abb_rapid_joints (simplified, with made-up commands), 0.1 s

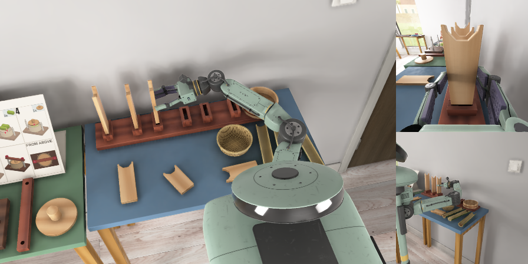R joints 39 98 -87 79 -11 52 -75, 820 248 166, 0 98 -21, 100 0 0, 61. Torso joints 618. Base. Camera -281 249 1341, 61 -8 -79, -19 -98 -5
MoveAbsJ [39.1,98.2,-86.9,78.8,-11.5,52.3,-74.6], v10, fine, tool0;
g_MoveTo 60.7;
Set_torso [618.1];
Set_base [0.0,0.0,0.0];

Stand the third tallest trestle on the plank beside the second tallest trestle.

MoveAbsJ [39.1,97.7,-87.1,79.0,-11.8,52.1,-75.0], v30, fine, tool0;
g_MoveTo 51.1;
Set_base [-0.1,0.0,0.0];
